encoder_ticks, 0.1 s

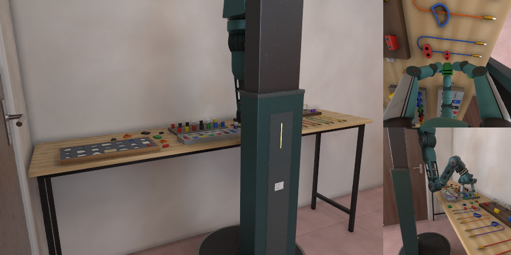R joints 60 5 137 20 -104 160, 272 -259 89, 1 -3 -100, -88 47 -2, 25, tips 0 -20 153, 18 11 153, -18 11 153. Torso joints 615. Base. Camera -1042 831 426, 87 -44 -24, -46 -89 -3
2730,2106,3607,2278,865,3865,25,0,-20,153,18,11,153,-18,11,153,615,0,0,2048

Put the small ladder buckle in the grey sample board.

2615,2080,3656,2328,833,3832,10,0,-18,152,16,10,152,-16,10,152,615,0,0,2048
